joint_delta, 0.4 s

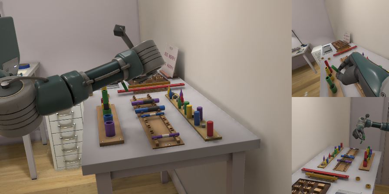R joints 64 49 -58 88 134 -76 -12, 479 -73 960, -63 49 -60, 53 84 13, 0, tips 15 37 124, 16 57 125, 7 45 63, -10 43 56, -22 42 51. Torso joints 597. Base. Camera 526 -985 1177, 3 95 -30, 100 -5 -7

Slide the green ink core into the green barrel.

R444543505584571589621500t501508498i501491497m500499500r500500500l501500500 B500500500
